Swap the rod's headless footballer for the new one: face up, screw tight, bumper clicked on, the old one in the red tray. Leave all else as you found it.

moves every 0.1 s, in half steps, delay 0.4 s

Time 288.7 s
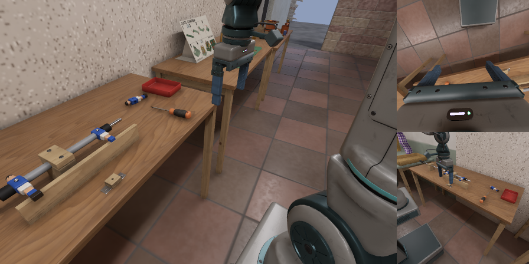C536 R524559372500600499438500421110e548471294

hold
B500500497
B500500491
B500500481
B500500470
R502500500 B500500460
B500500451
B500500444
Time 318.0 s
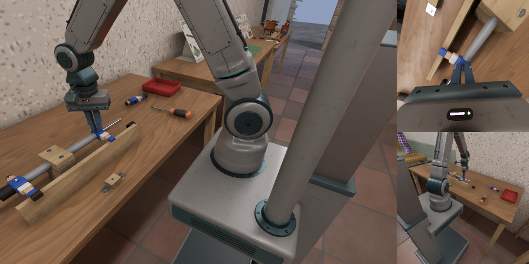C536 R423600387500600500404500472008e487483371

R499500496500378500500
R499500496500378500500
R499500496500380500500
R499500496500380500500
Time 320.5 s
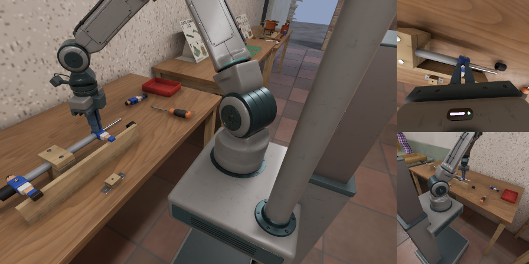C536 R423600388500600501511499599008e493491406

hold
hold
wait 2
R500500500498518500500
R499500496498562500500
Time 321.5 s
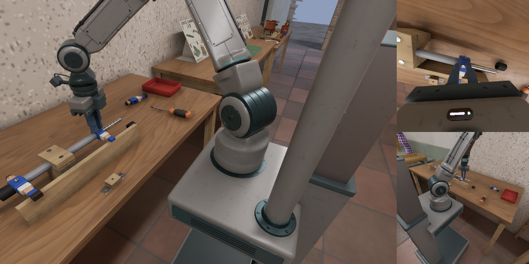C536 R423600388500600501515499599017e493491406

R500500502498620498500
R500500502498620498500
R502500502500620500500
R500500500500620500500
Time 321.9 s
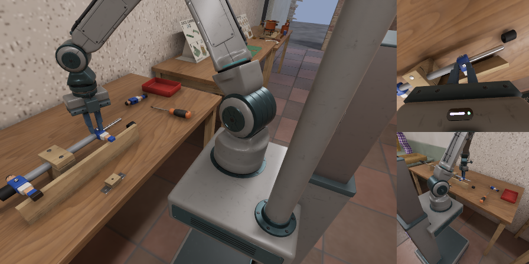C536 R423600387500600500580500560017e492487397

R500500500500620498500
R500500502500620498500
R500500500500620498500
R502500500500620500500
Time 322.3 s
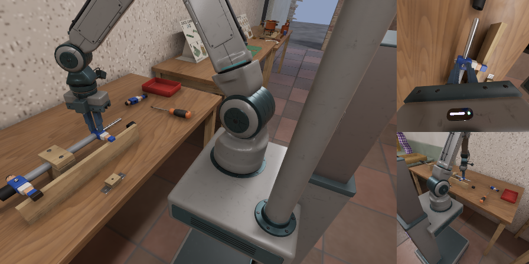C536 R423600387500600500597500478017e490485390

R500500502500620500500
R500500502498620500500
R500500500498620500500
R502500500500620500500
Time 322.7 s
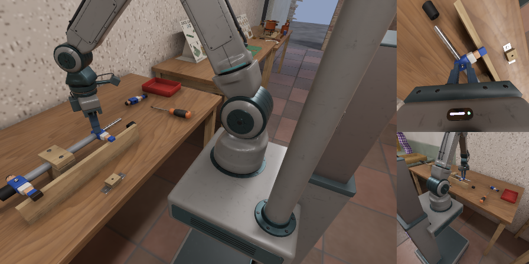C536 R423600387500600500537500407017e489484381

R502500500500620500500
R500500500500620500500
R500500502500620500500
R500500500500620500500
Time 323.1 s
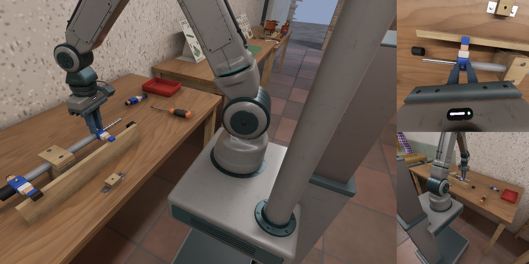C536 R423600387500600500463500407017e488483377

R500500500500620500500e495502479
R500500500500620500500
R500500502500620500500
R500500500500620502500
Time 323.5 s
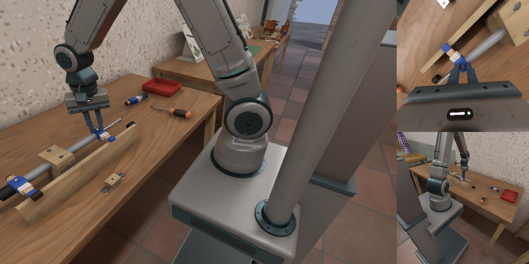C536 R423600387500600500406500467017e487483370

R502500502500620502500
R502500502500620500500
R500500500500620500500
R500500500500620500500
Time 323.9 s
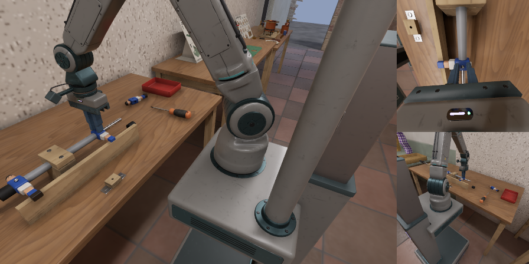C536 R423600387500600500413500550017e486484365

R502500500500602500500
R500500502500558500500
R500500500500520500490
R500500500
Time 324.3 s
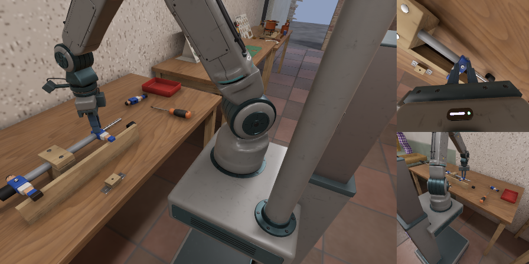C536 R423600387500600500482500598017e484485359

hold
hold
R502500502500500500497
R502500502500500500504
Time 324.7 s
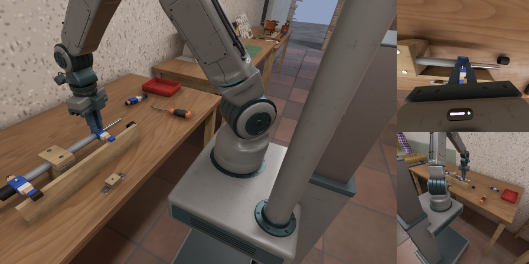C536 R423600387500600500529500596008e483486355

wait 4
R502500500500452500500
R502500500500404500500
R502500500500380500500
R502500500500378498500
R500500500500378498500
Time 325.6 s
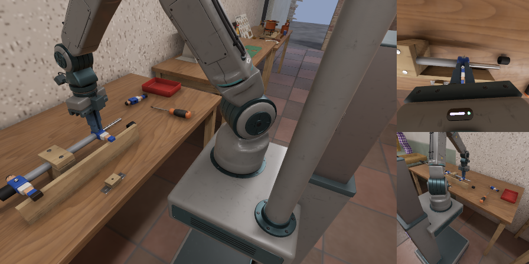C536 R423600387500600500529500596008e483486355

R500500500500380500500
R500500500500380500500
R500500500500380500500
R500500500500380500500
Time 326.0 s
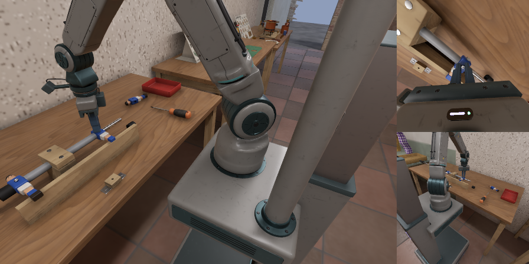C536 R423600387500600500456500590008e485484361

R500500500500380500500
R500500500500380500500
R500500500500380500500
R498500498500380500500
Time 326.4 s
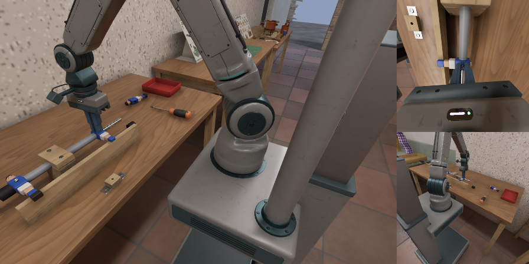C536 R423600387500600500403500525008e486484367

R498500498500380500500
R498500498500380500500
R498500498500378500500
R498500498500378502500
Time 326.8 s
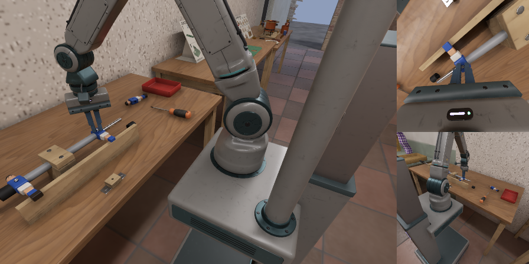C536 R423600387500600500418500443008e487483373

R499500496500380502500
R499500496500380502500
R499500496500380500500
R499500496500380500500
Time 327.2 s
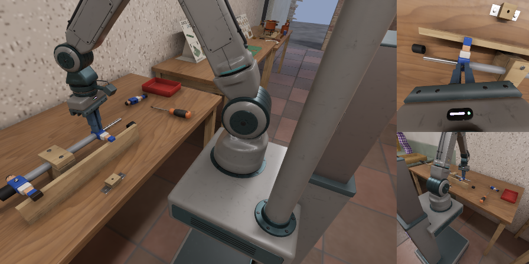C536 R423600388501600500490500400008e488484379

R499498494500380502500
R499498494500380502500e504504527
R499498494500380502500
R499498494500380500500
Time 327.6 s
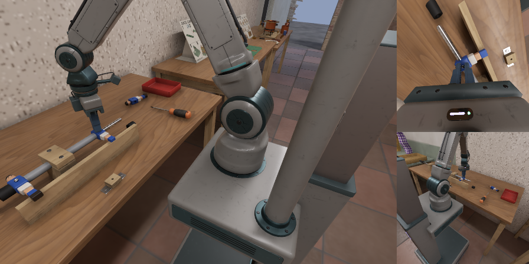C536 R423600388500600500569500428008e490484385

R499498494498378500500
R499498492498378500500
R499498492498380502500
R499498492498380502500
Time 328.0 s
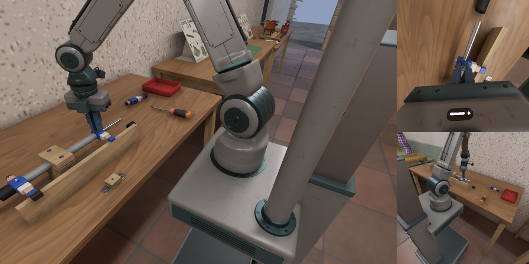C536 R423600388500600501600500505008e491485391

R499498492498388502500
R499498492498426502500
hold
hold
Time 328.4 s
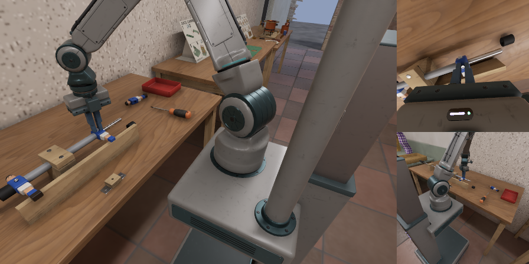C536 R423600388500600501553499585008e492489402

hold
R500500498500500500500
hold
hold
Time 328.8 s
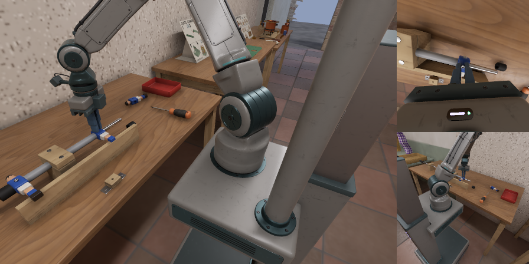C536 R423600388500600501512499599008e492491405

hold
R500500500500500500500
hold
hold
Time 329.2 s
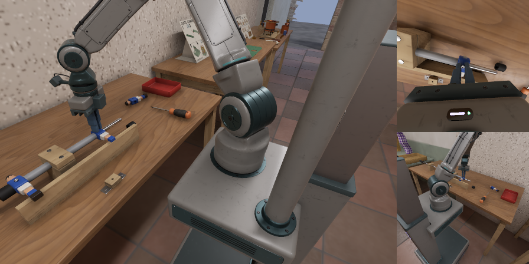C536 R423600388500600501511499599008e492491405

hold
R500500500500500500510
R500500500500500500509
hold
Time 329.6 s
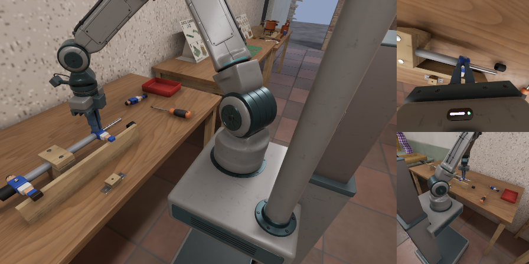C536 R423600388500600501510499599008e492491405

hold
R500500498498512500500
R501498496498556500500
R499498494498598500500
R499498494500616500500
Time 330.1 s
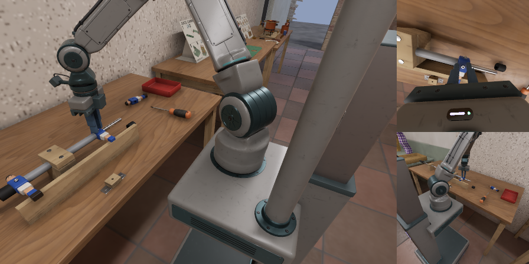C536 R423600388500600501510499599017e492491405

R500500498500618498500
R502500502498620498500
R500500502498622500500
R500500502500620500500
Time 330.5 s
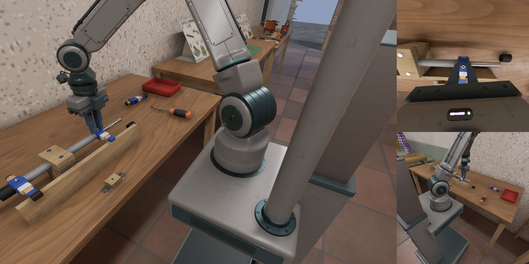C536 R423600388500600500545500589017e492489402

R500500500500620498500
R500500500500620498500
R500500500500620498500
R502500500500620500500
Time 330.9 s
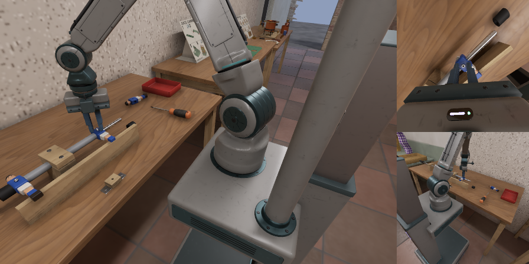C536 R423600387500600500597500524017e491486393

R500500500498620500500
R500500502498620500500
R500500502500620500500
R500500500500620498500
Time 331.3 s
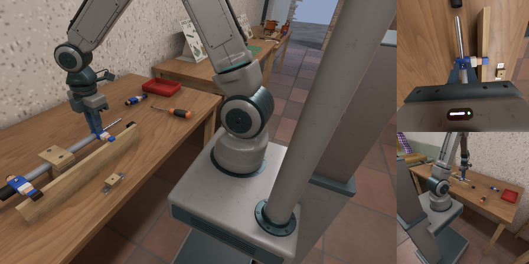C536 R423600387500600500582500442017e490484386

R502500500500620500500
R500500502500620500500
R500500500498620500500
R500500500498620500500
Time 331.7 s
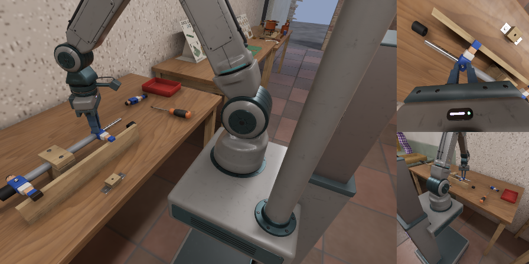C536 R423600387500600500509500400017e489483379

R502502502500620500500
R502500500500620500500
R500500500500620500500
R500500500500620500500
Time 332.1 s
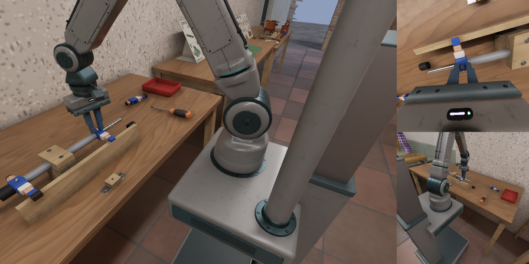C536 R423600387500600500423500436017e487483372

R500500502500620500500e495502477
R500500502500620500500
R500500502500620500500
R500500500500620500500
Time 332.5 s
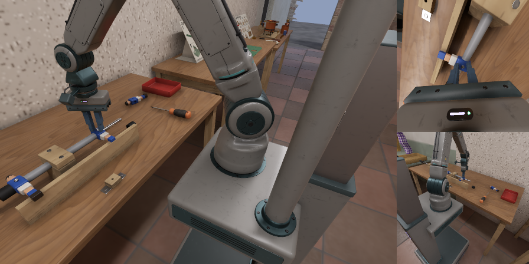C536 R423600387500600500400500506017e486483367

R502500500500620502500
R502500502500620502500
R502500500500608500500
R500500500500568500500
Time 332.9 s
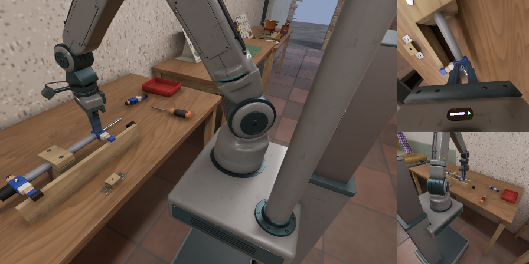C536 R423600387500600500448500585017e484485360

R500500500502526500490
hold
R500500500
R500500502500498500497
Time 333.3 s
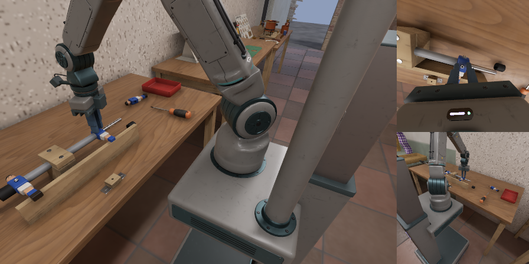C536 R423600387500600500518500598017e483486355

hold
hold
R500500502500452500500
R500500502500404498500
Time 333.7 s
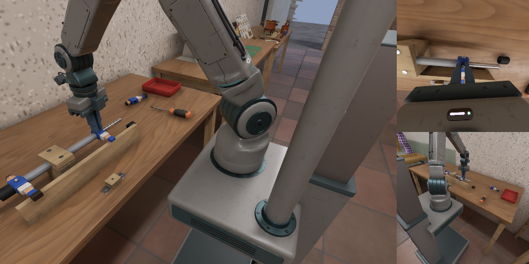C536 R423600387500600500529500596008e483486354

R500500502500382498500
R500500500500380500500
R500500500500378500500
R500500500500378500500
R500500500500380500500
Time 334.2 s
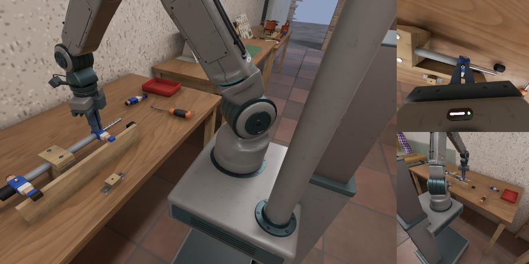C536 R423600387500600500497500600008e483485357

R500500500500380500500
R500500500500380500500
R500500500500380500500
R500500498500380498500
